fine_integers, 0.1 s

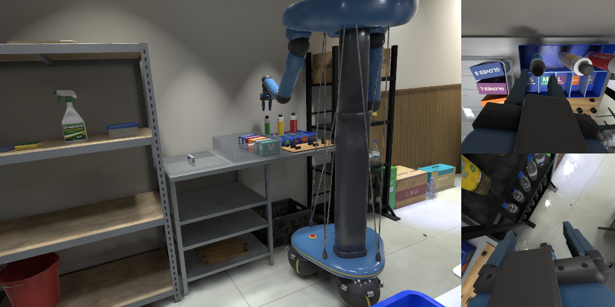R 434 -419 1054, 37 -21 -91, -50 -87 0, 94. L 642 299 1076, 17 2 -99, 14 -99 0, 42. Base. Camera -1512 728 1234, 97 -5 -22, -7 -99 -7
43368,-41912,105448,28624,-7626,6345,9400,64201,29925,107622,-31116,-2264,-2639,4176,0,0,0

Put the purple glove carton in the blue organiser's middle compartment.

43327,-41928,105458,28624,-7627,6351,9400,64162,29919,107615,-31108,-2264,-2664,4176,-203,585,179
